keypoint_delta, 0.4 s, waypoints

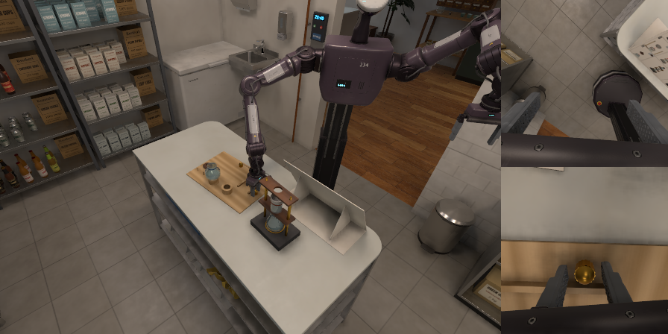R 26 1064 1054, 0 100 -1, -59 0 -81, 41. L 768 553 804, 0 100 0, -97 0 23, 110. Base. Camera 1087, 0 65 76, 100 0 0

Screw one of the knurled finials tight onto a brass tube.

R500500500482500475517500524 L500500500500500500500500500 B500500500
